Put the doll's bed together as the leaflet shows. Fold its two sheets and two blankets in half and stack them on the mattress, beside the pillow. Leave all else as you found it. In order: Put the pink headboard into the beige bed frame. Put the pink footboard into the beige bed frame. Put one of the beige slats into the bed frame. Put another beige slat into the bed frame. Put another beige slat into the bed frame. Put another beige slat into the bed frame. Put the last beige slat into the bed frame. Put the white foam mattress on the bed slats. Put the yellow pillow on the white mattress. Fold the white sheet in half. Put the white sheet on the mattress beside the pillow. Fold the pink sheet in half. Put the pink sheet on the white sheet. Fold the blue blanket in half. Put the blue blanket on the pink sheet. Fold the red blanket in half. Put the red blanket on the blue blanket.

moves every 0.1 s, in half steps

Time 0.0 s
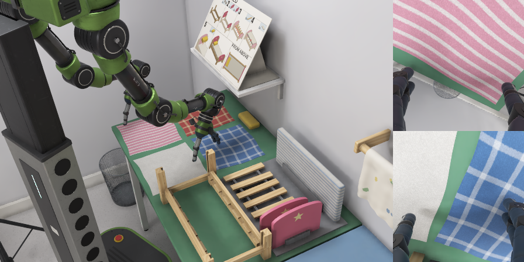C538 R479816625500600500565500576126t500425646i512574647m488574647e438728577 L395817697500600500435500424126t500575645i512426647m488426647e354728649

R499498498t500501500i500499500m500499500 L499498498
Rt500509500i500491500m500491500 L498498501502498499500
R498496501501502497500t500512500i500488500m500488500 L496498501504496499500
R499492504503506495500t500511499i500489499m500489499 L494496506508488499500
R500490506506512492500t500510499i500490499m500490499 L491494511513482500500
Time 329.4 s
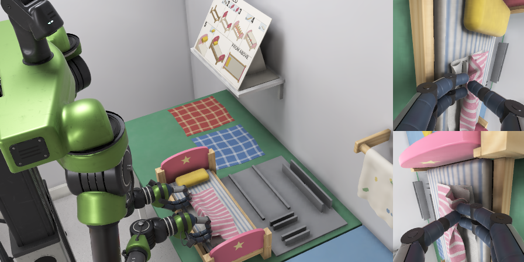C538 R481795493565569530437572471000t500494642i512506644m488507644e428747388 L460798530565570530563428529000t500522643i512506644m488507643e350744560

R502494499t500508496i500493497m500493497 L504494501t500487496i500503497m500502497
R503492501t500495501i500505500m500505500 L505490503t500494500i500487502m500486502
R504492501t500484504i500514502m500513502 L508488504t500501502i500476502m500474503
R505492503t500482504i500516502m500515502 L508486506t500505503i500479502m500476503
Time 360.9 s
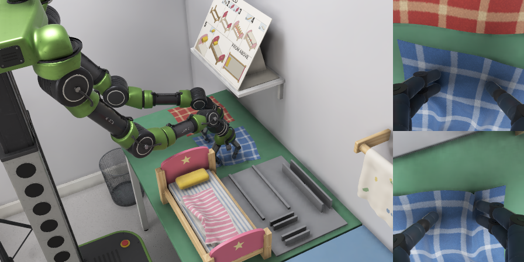C538 R499823617498600499403498474053t500463645i512534647m488533647e422744556 L489823655497600499593503538066t500549645i512465647m488466647e392742634

Rt500505500i500496500 Lt500473496i500512497m500512497
Rt500505500 Lt500470494i500518496m500518496
Lt500475494i500518496m500518496
Ri500496499m500497499 Lt500486497i500513498m500513498
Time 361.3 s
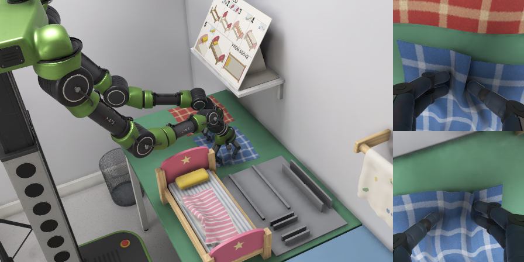C538 R500823617498600499403498474049t500465645i512531647m488530647e422744556 L489824654496600499593504538019t500518640i512481643m488481643e393742634

Rt500513498i500490498m500490498 Lt500497501i500506500m500506500
Rt500520495i500485496m500485497 Lt500503504i500502502m500502502
Rt500517496m500488498 Li500499502m500499502
Rt500508498i500494499 Lt500503503m500499502
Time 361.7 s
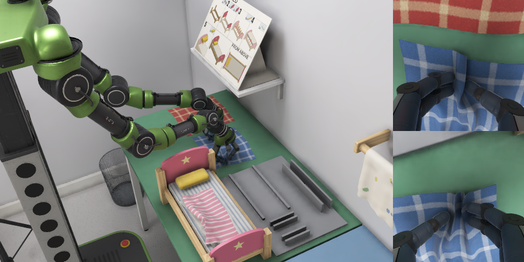C538 R499824616497600499403497474020t500481642i512518644m488518644e422744556 L488824654496600498593504538012t500516642i512486645m488487644e393742634

Rt500500501i500498501m500498501 Lt500503502i500499501
Rt500498502i500500502
Rt500497503i500501502m500501502 Lt500503501m500500501
Rt500497502 Lt500504502i500500501
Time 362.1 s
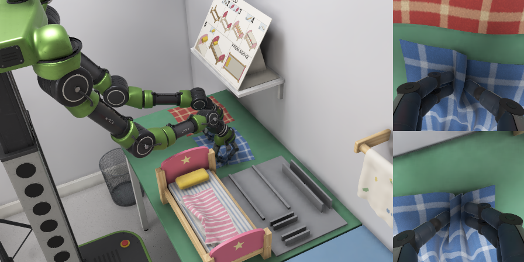C538 R499824616497600499403497474018t500482643i512516645m488516645e422744556 L488823654496600498593504538013t500516644i512485645m488486646e393742634

hold
Lm500499500
R499500498t500496501i500502501m500502501 L500498500t500505501i500498500m500497500
R499496498t500495502i500505501m500505501 L500494500t500507501i500494500m500493500
R497488499t500494502i500507501m500507501 L497484499502502499500t500508501i500491500m500491500
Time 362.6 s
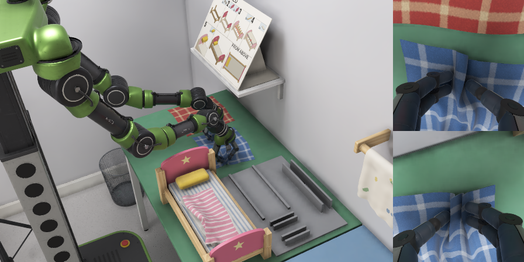C538 R499823616497600499403496474023t500479645i512519646m488519646e422744556 L489823654496600498593504538022t500521645i512482646m488482646e393742634

R497480499i500507501m500507501 L496476499t500506501
R494472500 L491468497
R491468499i500502500m500502500 L486464496
R485470501 L479470494
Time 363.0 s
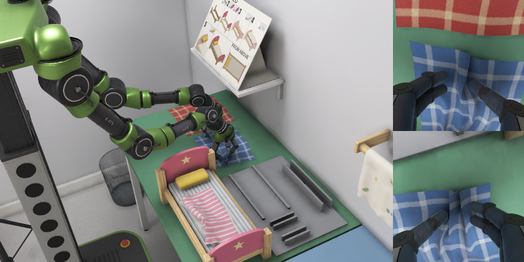C538 R498819616497600499403497474032t500475646i512524647m488524647e421745555 L487818654497600499593503537031t500525645i512476646m488476646e390744633

R483474499499498503500t500496500i500503500m500504500 L474476492498498501500t500504500i500496500m500496500
R477482499499496503500i500504500 L469486489499498503500
R472488497499494504500 L464494487499496503500
R467494494499492504500 L461498485499496504500
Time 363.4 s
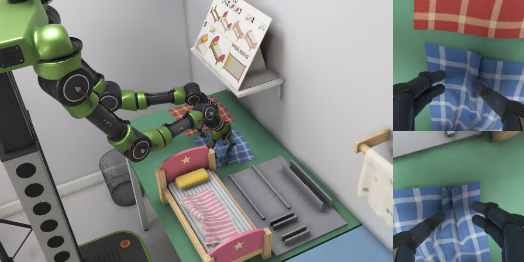C538 R495816616495600498404495472039t500471646i512528647m488527647e419746553 L482816652496600499592505538038t500529645i512473646m488473646e384746632

R464498493499492504500 L460500486497496505500
R462500494499492503500 L460498486
R464502493499492503500 L460500486499496503500
R467504494499490503500 L460502486499496503500
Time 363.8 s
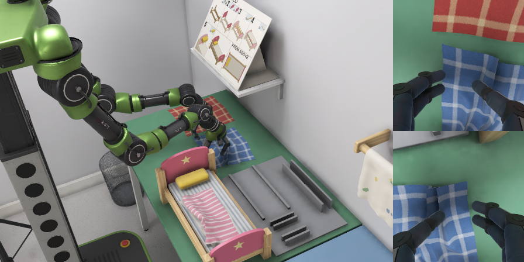C538 R489816615494600497406493467039t500471646i512528647m488528647e415749551 L476816650494600498591507540039t500529645i512472646m488472646e379749631

R467506494499490504500 L461506485499496503500
R470512493499488503500 L464512487
R475518494499488503500 L469518489499498503500
R479522494 L474522492
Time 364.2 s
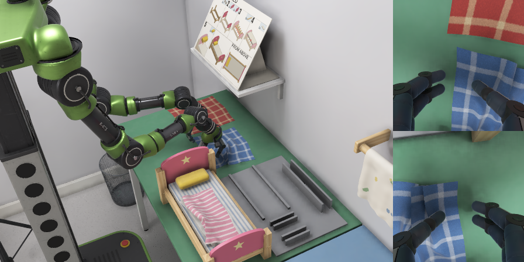C538 R484819614492600496408491461039t500471646i512528647m488528647e412750549 L470818648492600497591508542039t500529645i512472646m488472646e373751629

R484522497500492500500 L481524494
R491518497 L488520496
R493512498 L492514496
L495506497
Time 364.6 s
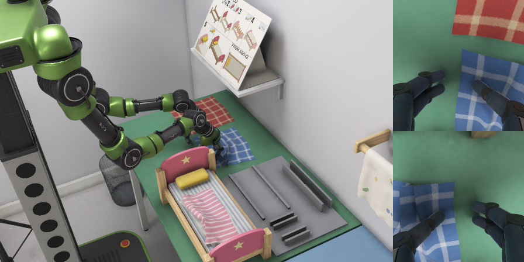C538 R482822614492600496409491459039t500471646i512528647m488528647e411750548 L468822648492600496590509542039t500529645i512472646m488472646e372752629

R497502499
hold
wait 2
L498500501
R497502499 L498502501
